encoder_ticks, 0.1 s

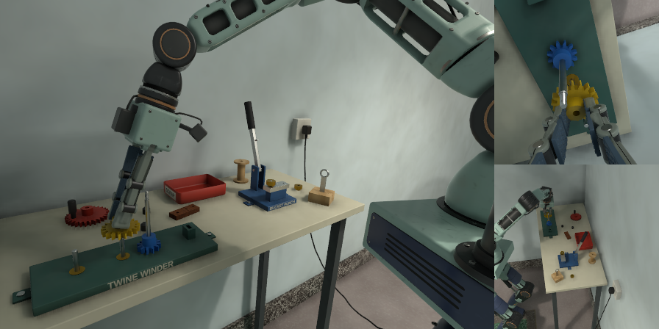R joints -27 47 55 99 -37 39 -19, 210 549 100, -13 32 -94, -93 -37 0, 21. Torso joints 319. Camera -257 454 316, 93 -23 -27, -23 -97 5
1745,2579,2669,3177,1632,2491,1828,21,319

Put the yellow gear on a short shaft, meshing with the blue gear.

1743,2580,2667,3178,1630,2488,1829,12,319
